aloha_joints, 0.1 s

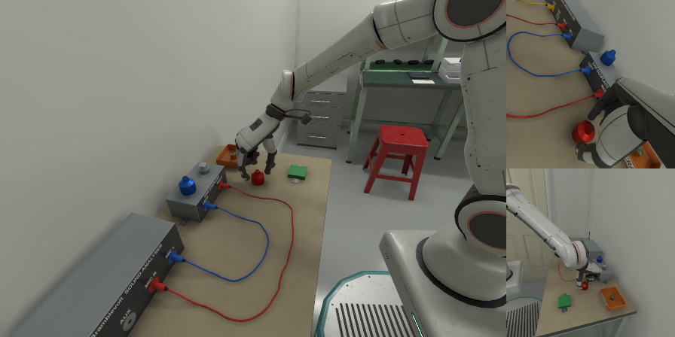R joints 47 20 104 29 61 -115, 529 -305 41, -1 0 -100, 91 41 -1, 32, tips 21 30 176, 22 103 178, 9 62 105, -14 57 93, -30 56 84. Torso joints 391. Base. Camera 473 321 521, 9 -80 -59, -100 -6 -6
[0.813, 0.352, 1.812, 0.500, 1.070, -1.999, 0.23, 0.021, 0.030, 0.176, 0.022, 0.103, 0.178, 0.009, 0.062, 0.105, -0.014, 0.057, 0.093, -0.030, 0.056, 0.084, 0.391, 0.000, 0.000, 0.000]

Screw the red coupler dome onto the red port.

[0.812, 0.363, 1.826, 0.526, 1.043, -2.019, 0.23, 0.021, 0.031, 0.176, 0.022, 0.101, 0.178, 0.009, 0.062, 0.106, -0.014, 0.057, 0.094, -0.030, 0.056, 0.085, 0.391, 0.000, 0.000, 0.000]
